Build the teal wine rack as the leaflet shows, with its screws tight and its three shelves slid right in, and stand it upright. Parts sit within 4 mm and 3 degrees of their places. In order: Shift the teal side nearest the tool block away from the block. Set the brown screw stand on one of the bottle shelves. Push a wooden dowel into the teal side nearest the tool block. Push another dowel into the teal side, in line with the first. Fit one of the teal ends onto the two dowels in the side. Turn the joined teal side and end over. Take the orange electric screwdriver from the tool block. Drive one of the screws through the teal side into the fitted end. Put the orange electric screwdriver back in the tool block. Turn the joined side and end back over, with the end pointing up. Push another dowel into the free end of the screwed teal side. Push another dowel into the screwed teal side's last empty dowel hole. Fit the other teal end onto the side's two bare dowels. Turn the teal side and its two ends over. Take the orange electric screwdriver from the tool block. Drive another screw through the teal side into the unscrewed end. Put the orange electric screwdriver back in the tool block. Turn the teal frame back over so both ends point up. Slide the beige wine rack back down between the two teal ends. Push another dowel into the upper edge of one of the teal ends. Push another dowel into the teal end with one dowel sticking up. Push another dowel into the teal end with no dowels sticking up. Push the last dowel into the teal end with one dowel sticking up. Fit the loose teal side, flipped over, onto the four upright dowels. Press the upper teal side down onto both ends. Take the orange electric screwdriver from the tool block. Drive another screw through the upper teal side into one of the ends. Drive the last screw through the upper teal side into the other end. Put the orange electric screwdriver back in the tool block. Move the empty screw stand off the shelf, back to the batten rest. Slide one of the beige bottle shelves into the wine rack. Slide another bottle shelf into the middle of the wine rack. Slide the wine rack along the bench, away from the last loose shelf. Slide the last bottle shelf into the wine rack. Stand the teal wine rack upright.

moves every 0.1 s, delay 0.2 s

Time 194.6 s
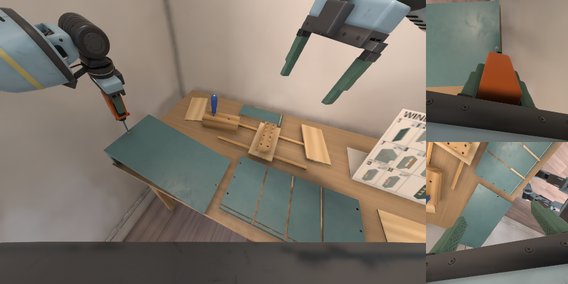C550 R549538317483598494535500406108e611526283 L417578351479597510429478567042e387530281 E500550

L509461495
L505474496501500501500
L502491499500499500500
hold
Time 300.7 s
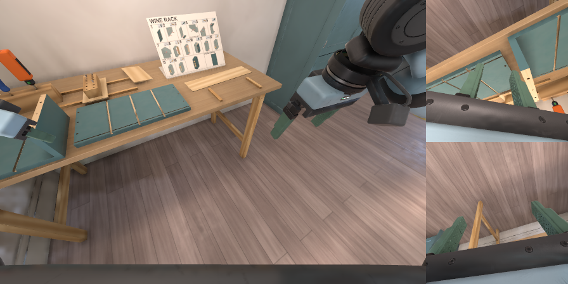C550 R551560308494598516406500466110e617544276 L381573311481589543404475510045e355535220 E500550

L462504480510493503500e509566470
L456504476512492503500e517566467
L452505474514492503500e523562464
L450505474514492503500
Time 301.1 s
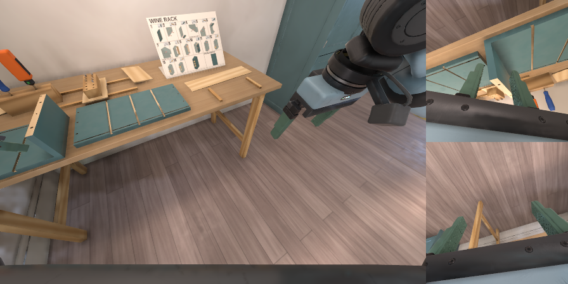C550 R551560308494598516406500466110e617544275 L365574303474580555404471496045e359566208 E500550

L450505473514493503500
L451506473515493503500
L452507473515493502500
L452506473515494502500
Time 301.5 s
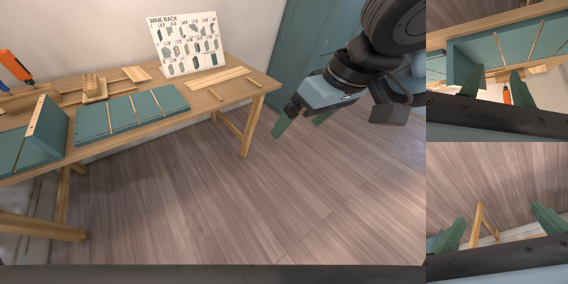C550 R551559308494598516406500466110e617543276 L344576292465565568407470480045e371587193 E500550

L453506474515494502500
L454507474516494501500
L454507474516495501500
L454508474516496501500
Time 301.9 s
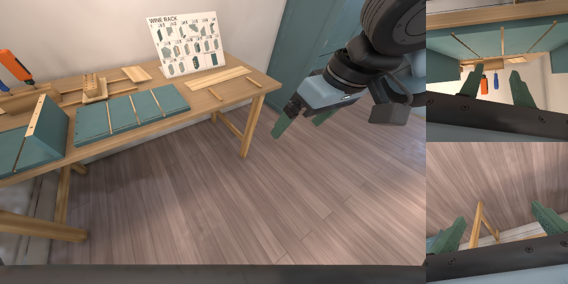C550 R551560308494598516406500466110e617543276 L324579280458548577409475466045e383598186 E500550

L454508474516496500500
L454509474517496500500
L455509474517497500500e504507511
L455509473516497500500e499505516
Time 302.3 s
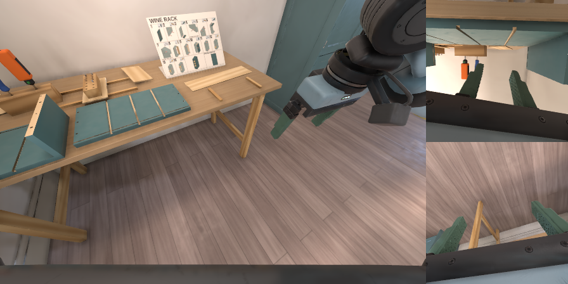C550 R551560308494598516406500466110e617543276 L304582269453528584412484456045e387602186 E500550

L456509474516497500500
L458509475515498500500
L465508479513498501500
L475505486509499501500
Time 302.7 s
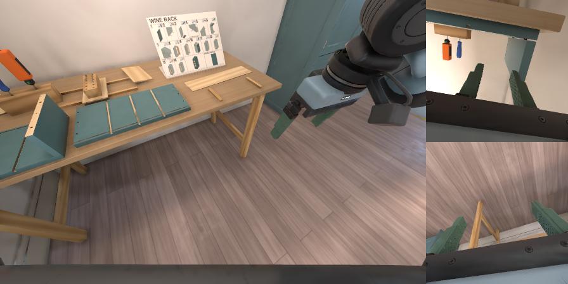C550 R551560308494598516406500466110e617544275 L285586258451508587413496451045e385602194 E500550

L487503493505499500500
L495500497
L499500499
hold
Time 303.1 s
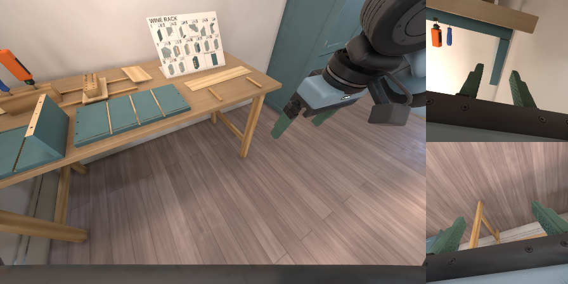C550 R551560308494598516406500466110e617544275 L278588254449499586414500449045e382601198 E500550

hold
L498500504
L495500509
L490500516
L487500521
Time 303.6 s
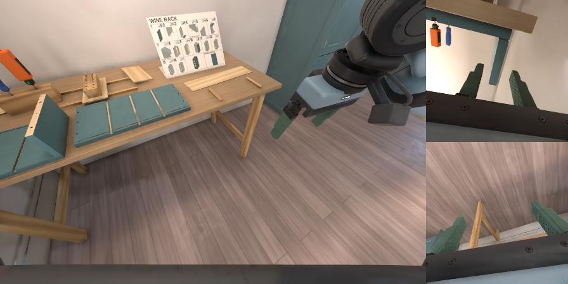C550 R551560308494598516406500466110e617543276 L278588255449500586414500449045e381600199 E500550

L486499524
L486500524
L487500522
L488500520
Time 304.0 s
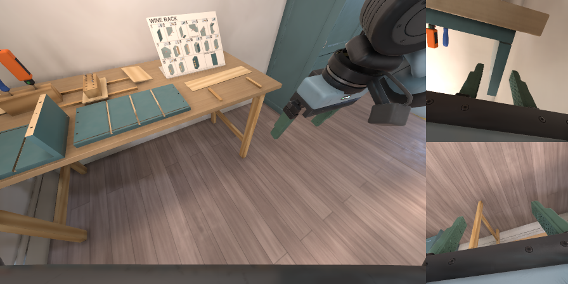C550 R551560308494598516406500466110e617543276 L272588264449499586414500449045e375595206 E500550

L491500515
L494500510
hold
hold
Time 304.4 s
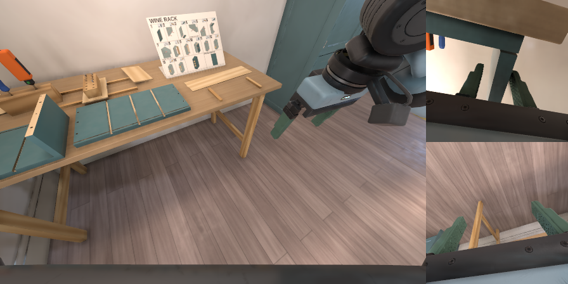C550 R551560308494598516406500466110e617543275 L268588272449499586414500449045e371591212 E500550

hold
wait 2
L500500500500500500460
L500500500500501500460
L500500500500501500463
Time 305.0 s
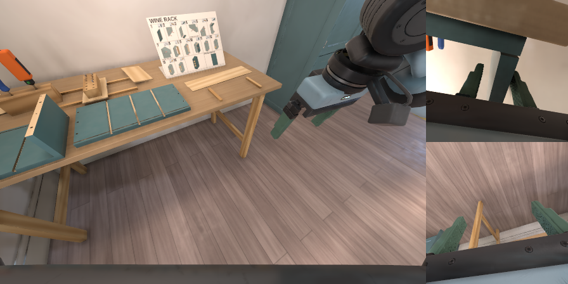C550 R551560308494598516406500466110e617543275 L267588272449500586414500449044e371590212 E500550

L500499500500500500500
hold
hold
hold
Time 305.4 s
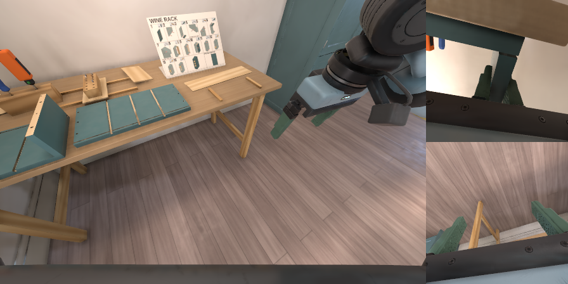C550 R551560308494598516406500466110e617544276 L267588272450500587413500450018e371590212 E500550

hold
L502492502499500502500
L504483503497500504500
L507464505495500508500
L510450506493500511500
L513443508492500513500
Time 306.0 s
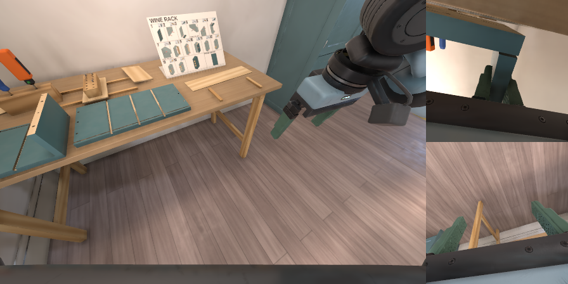C550 R551559307494598516406500466110e618543275 L269582273450500587414495450018e372591210 E500550

L515443509493500514500
L517444510493500514500
L518445511493500514500
L520445512492500514500
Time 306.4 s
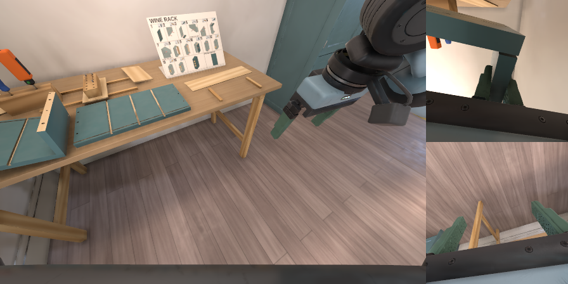C550 R551560308494598516406500466110e617543275 L275559277450500586416474452018e370588205 E500550

L520446511492500514500
L519445510492500515500
L518444509492500516500
L514445507491499517500
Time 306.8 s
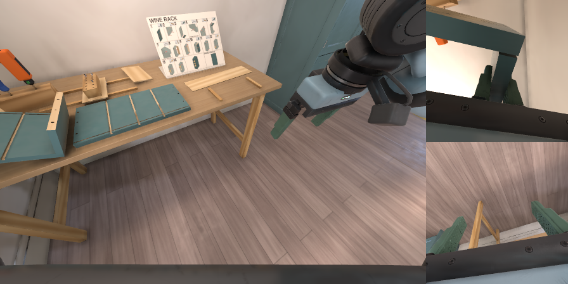C550 R551560307494598516406500466110e617543275 L284537282450501587423454456018e366581202 E500550

L508447504491499517500
L499449499491499518500
L490452494491498519500
L482456489491497519500
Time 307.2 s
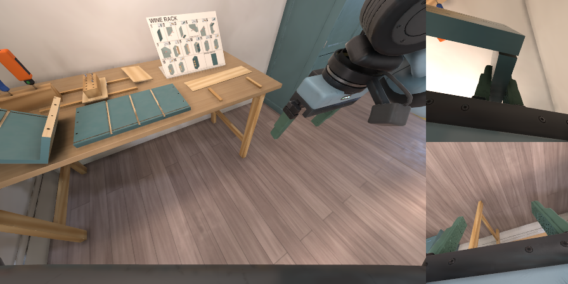C550 R551560307494598516406500466110e617543275 L287516285452501588435432466018e360568204 E500550

L478460487491497519500
L482465490491498519500
L489470494491498518500
L493476496491498518500
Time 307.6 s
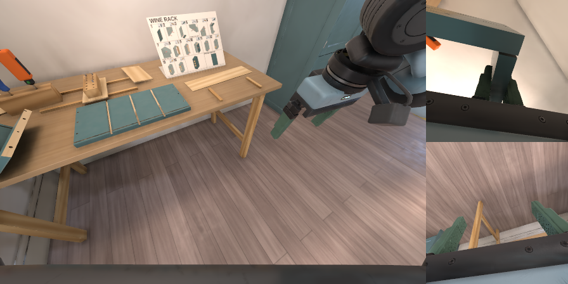C550 R551560308494598516406500466110e617543275 L280499280452501588455414476018e356553208 E500550

L495481497490498518500
L500486499490498518500
L506491503490498518500
L513496507490500518500
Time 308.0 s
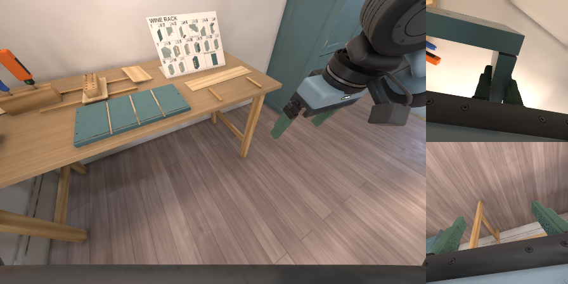C550 R551560308494598516406500466110e617543275 L277491279450500587479403488018e355546210 E500550

L518499510490501517500
L525500514491501515500
L533499518492500515500
L542500523492501515500
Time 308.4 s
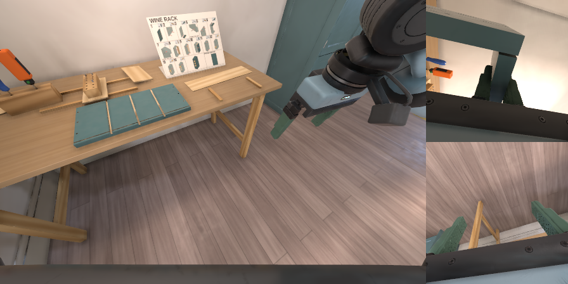C550 R551560307494598516406500466110e618543275 L283492282450501587501400501018e355548209 E500550

L546503527491501517500e502510491
L548507529490502517500
L547511528490502516500
L546516527490502516500
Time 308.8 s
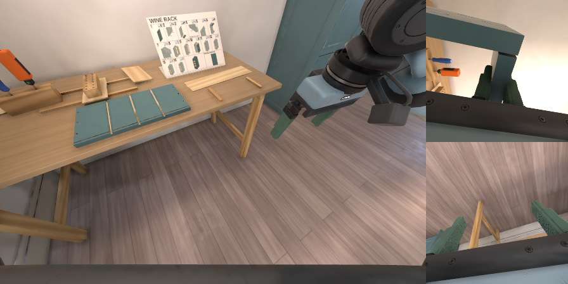C550 R551560308494598516406500466110e617544275 L303492294449500586520403512018e356553207 E500550

L545520526491502516500
L543524525491501516500
L540528524491500516500
L537532523491500515500
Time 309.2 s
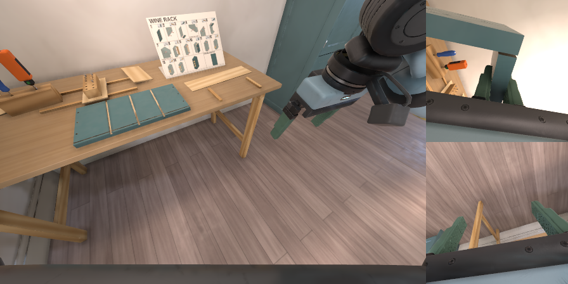C550 R551560308494598516406500466110e617544275 L324498306450500587538410522018e355554206 E500550

L535535523492499514500
L536535523492500513500
L537535523493501512500
L535536522493501511500
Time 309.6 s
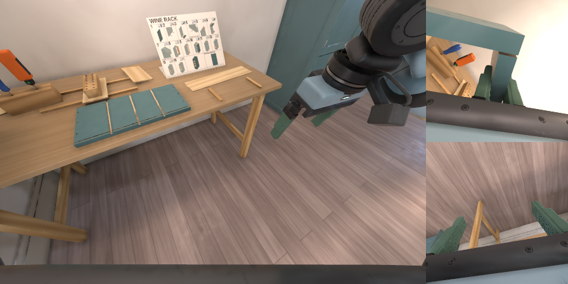C550 R551560308494598516406500466110e617544275 L342511316449500586555423533018e356554206 E500550

L533538521493501511500
L528542518492501512500
L523545516492501512500
L517549512492501513500
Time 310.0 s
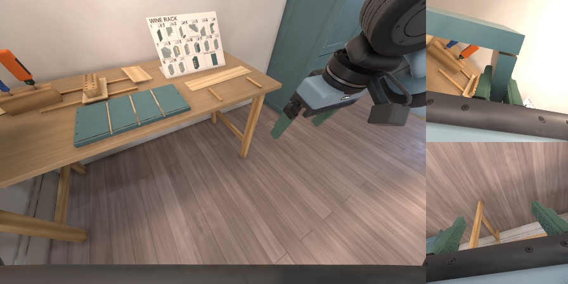C550 R551560308494598516406500466110e617543275 L357527324449499586569439540018e355550210 E500550

L514550509491501513500
L508553505491500513500
L503554503491499512500
L500555502491499512500
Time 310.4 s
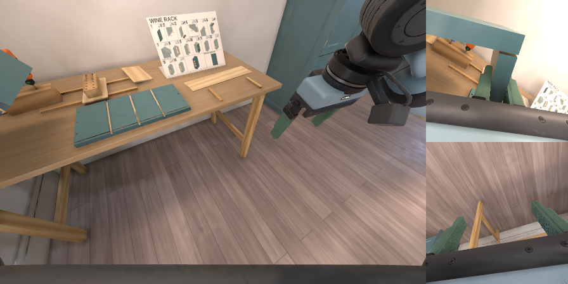C550 R551560308494598516406500466110e617543275 L364549329451499587580460544018e355547213 E500550

L500553502491498512500
L502552502491498511500
L503549502492499511500e506482537
Re500501500 L504545502492499510500e507490537
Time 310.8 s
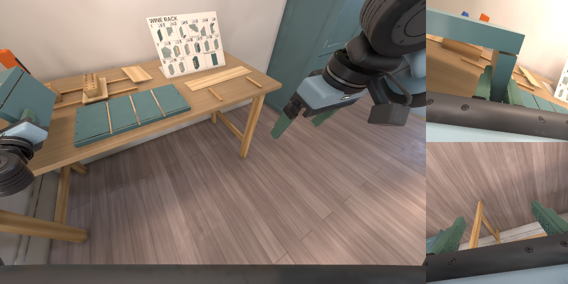C550 R551560308494598516406500466110e617543275 L365572330450498587585481548018e355540223 E500550

L504539502492499509500e509495535
L502530501494499507500e508497527
L500520500496499504500e506500518
L499511500e503499509
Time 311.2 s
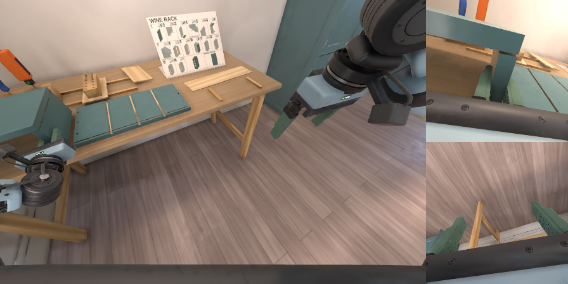C550 R551560307494598516406500466110e617544275 L367590330451499587587498549018e359538238 E500550

L499506499
hold
hold
hold
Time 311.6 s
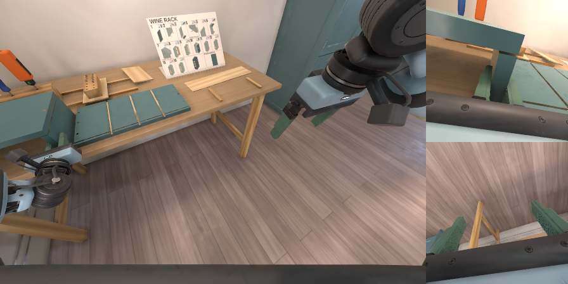C550 R551560308494598516406500466110e617544276 L367592331451498587587499549018e360538242 E500550

L500499500500500500500
hold
hold
hold
hold
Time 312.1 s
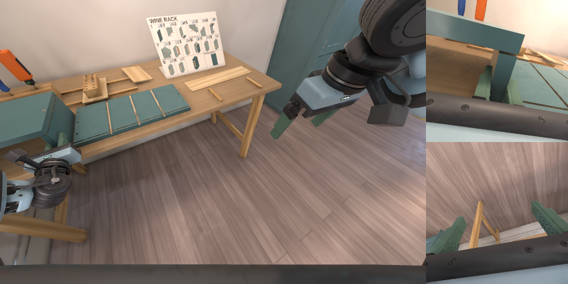C550 R551560308494598516406500466110e617544276 L367592331450498587587499549018e360538241 E500550

L500498500
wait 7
L500501499500500500522
L499505499499500499500
L499507499498500499500
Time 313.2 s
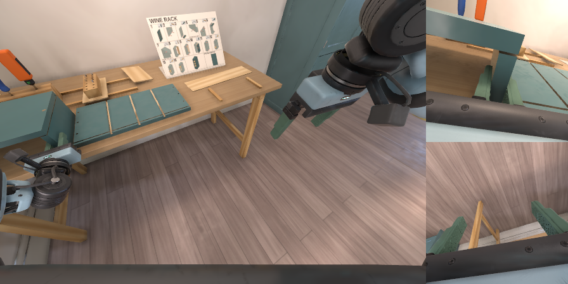C550 R551560308494598516406500466110e617544275 L367592331450498587587499550022e360538241 E500550

L499505499
L500502499499500500500
hold
hold
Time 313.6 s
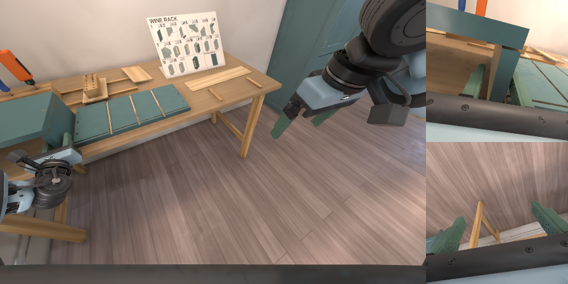C550 R551560308494598516406500466110e617544276 L367594330450500587587499550040e360538241 E500550

hold
L502501496
L505500490
L511500481
L518499470
